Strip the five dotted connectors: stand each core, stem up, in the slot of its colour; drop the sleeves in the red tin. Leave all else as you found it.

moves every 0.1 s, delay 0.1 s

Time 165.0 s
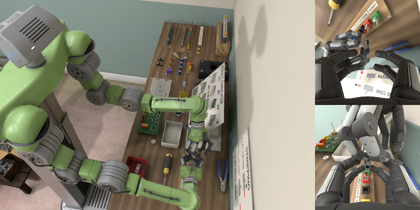C552 R543760377517535592599493484010t519489646i518515646m482513646r482486646e460714334 L551755375506587451584523550035t518521631i518470633m482476631r482522631e473712427

L483496503509538490500t500499500i500510499r500495500
L481500505503538487500i500506499r500495500
L483502505499534488500i500506500r500495500
L490502503499521493500t500498500i500505500r500495500
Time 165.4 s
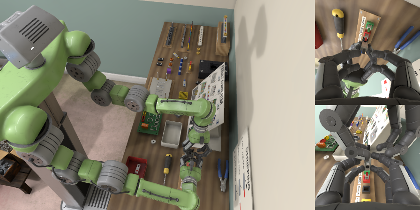C552 R543760377517535592599493484010t519489646i518515646m482513646r482486646e460714334 L545753376494594466600506501022t518517631i518480631m482475631r482516631e477708423

L496500501500508498500t500498500i500505500r500495500
Lt500497500i500505500r500495500
Lt500497500i500505500r500495500
Lt500497500i500505500r500495500
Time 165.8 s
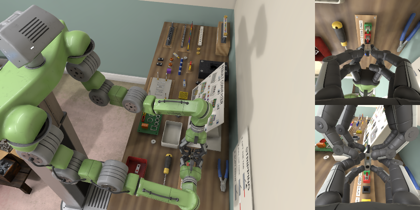C552 R543760377517535592599493484010t519489646i518515646m482513646r482486646e460714334 L543754377494594467598500482014t518515631i518485631m482475631r482511631e475710423

Lt500497500i500505500r500495500
Lt500497500i500505500
Lt500497500i500505500
Lt500497500i500500499
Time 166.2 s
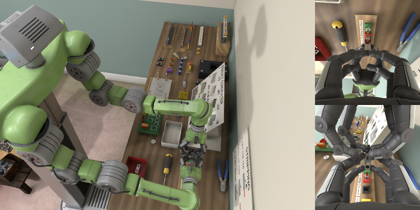C552 R543760377517535592599493484010t519489646i518515646m482513646r482486646e460714334 L543754377494594467598500482005t518511631i518490631m482475631r482505631e475710423

Lt500501499i500502498m500501499
Lt500496496i500510493m500510496r500491494
Lt500490493i500519488m500519491r500483488
Lt500486491i500523484m500522488r500480484
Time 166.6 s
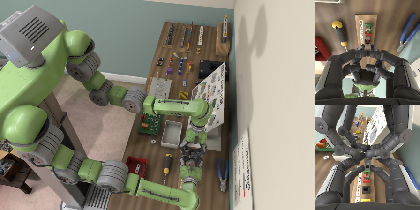C552 R543760377517535592599493484010t519489645i518515646m482513646r482486646e460714334 L543754377494594467598500482002t518510630i518492630m482480629r482501628e475710423

Li500521485m500515492r500487490
Lt500486491i500523484m500515493r500486490
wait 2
Lt500486490
L499500501
R498502500e501506500 L499502500e502499500
R498505500 L499505500
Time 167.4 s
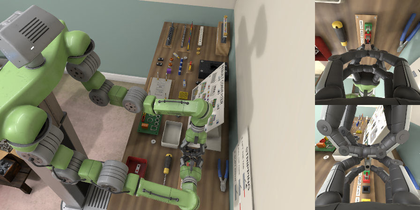C552 R543760377517535592599493484010t519489646i518515646m482513646r482486646e460714334 L543754377494594467598500482001t518509630i518492631m482485627r482497627e475710423

R498507499 L499507500499501499500
R499507499 L500507499
R498507500 L499508500
R498506500 L499506500500500500500
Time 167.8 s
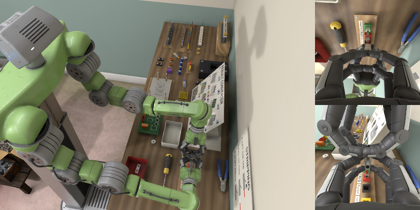C552 R543763376517535592599493484010t519489645i518515646m482513646r482486646e460717334 L543757376494594466598500482001t518509630i518492631m482485627r482497627e475711423

R498505500
R498505499 L500499501
R498505498 L500497502
R497507498 L500495502
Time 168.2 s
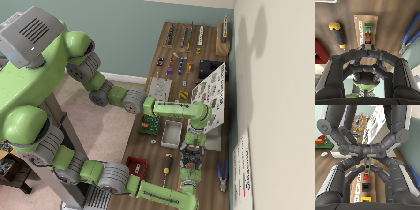C552 R543766376517535592599493484010t519489646i518515646m482513646r482486646e461718333 L543759376493594466598500482000t518509630i518492631m482485627r482497627e475712423

R497508497 L500495502
R498509497m501466480 L501494503
Re494524501
Re493523500 L501493503
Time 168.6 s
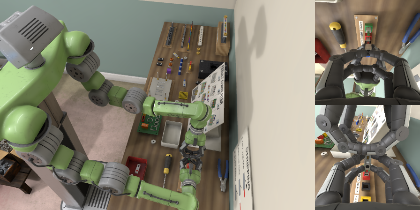C552 R543766376517535592599492485010t519489646i518515646m482513646r482486646e461718333 L543758377493594466598500482000t518509631i518493632m482485627r482496627e475711423

R499497501 L500488504
R498494502 L499480507
R498491503 L500474509
R498490503 L500472511
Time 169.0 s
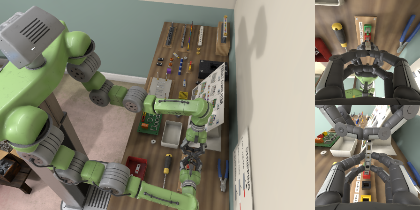C552 R543768376517535592599493484010t519489645i518515646m482513646r482486646e461718333 L543755378493594466598500482000t518509631i518493632m482485627r482497627e475709424

R499491504 L501475510
R499490503 L501480507
R498490495499501501500 L500489504
R494489486497502502500 L498496501
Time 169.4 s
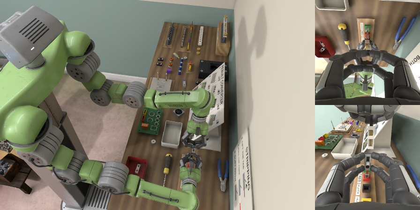C552 R543764377517535592599493484010t519489646i518515646m482513646r482486646e460717334 L544743382494594466598500482000t518509631i518493632m482485627r482496627e476703425

R481485477494503504500 L497501496502500500500
R467483472490505507500 L496504491505500499500
R453488479487506509500 L495509484508500498500
R444494491486507510500 L494512479511500497500
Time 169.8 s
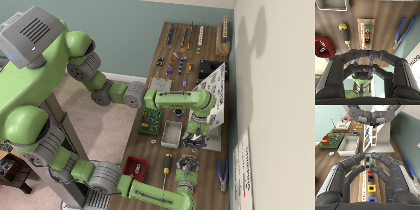C552 R536758368520545587598498479010t519489646i518515646m482513646r482486646e450714333 L544744380494595469598500482000t518509631i518493632m482485627r482496627e476702424

R439499498484509511500 L493517474514500497500
R434500499482511511500 L492521469517500496500
R429500499480514512500 L493526471516500496500
R424500499479517512500 L495528478511500497500
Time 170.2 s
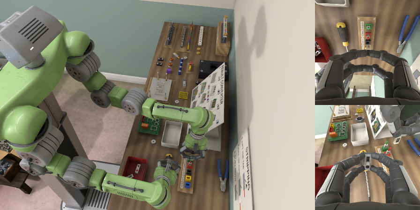C552 R513758364523565572594504466010t519489646i518515646m482513646r482486646e424720340 L542751370497599489598501482000t518509631i518493632m482485627r482496627e476703413

R425500500479517511500 L497528488506499498500
R433500501481516509500 L498526496
R448500502485512506500 L499523500
R465500501490508504500 L499520502500500499500
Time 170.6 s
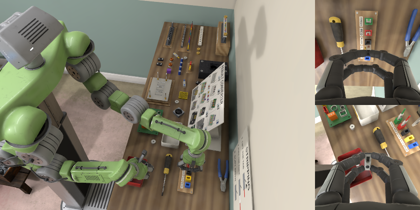C552 R484758362528586543582503442010t519489646i518515646m482513646r482486646e393725347 L541762364499600500598501482000t518509631i518493632m482485627r482496627e477706406

R481501500495505503500 L500512501
R492502500498502502500 L501505500
R497501501
hold
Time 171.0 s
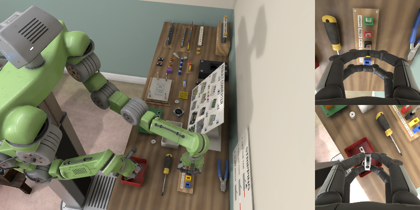C552 R474758362528590532576499435010t519489646i518515646m482513646r482486646e385729346 L541768364500600500598500482000t518509631i518493632m482485627r482496627e476709406

hold
hold
hold
L499499501
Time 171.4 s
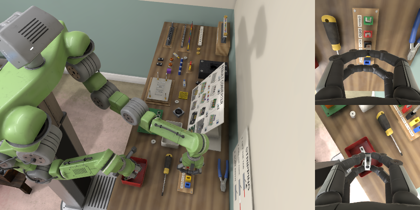C552 R474758362528590532576500435010t519489646i518515646m482513646r482486646e385729346 L541768364500600500598500482000t518509631i518493632m482485627r482496627e476709406

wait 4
R499500501
R499500502
hold
R499500501
hold
Re512521499
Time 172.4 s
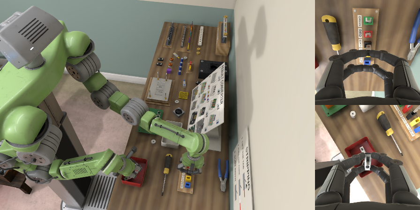C552 R474759362528590532576500435010t519489646i518515646m482513646r482486646e385729346 L541768364500600500598500482000t518509631i518493632m482485627r482496627e476709406

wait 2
R499505501 L497501501e499497500
R499513501 L496503500
R499523501 L497505501
R499529501t500518491i499473486m499473486r499526487 L498506501
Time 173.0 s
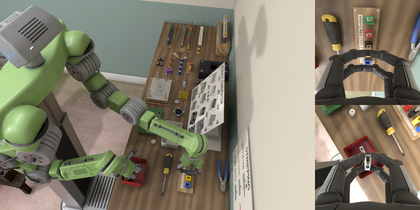C552 R474763362528590533576500435010t519489646i518515646m482513646r482486646e384730346 L540769364500600500598500482000t518509631i518493632m482485627r482496627e475709406

R500526501t500506498i500490497m500490497r500510497 L499507501
R499518500t500499500i500501500m500501500r500499500 L499509500
R499508500t500499500m500501500r500499500 L499510501
Rt500499499i500502499m500501499r500499499 L499510501
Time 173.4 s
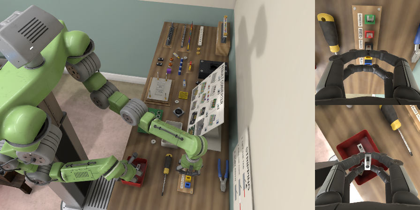C552 R474772362527590533576500435014t519487646i518517647m482514647r482484646e382734346 L540773364500600500598500482000t518509631i518493632m482485627r482496627e475710406

Rt500498499m500501499r500498499
Rt500497500i500503500m500503500r500497500 L499501501
Rt500497500m500503500r500497500
Rt500497500i500502500m500503500
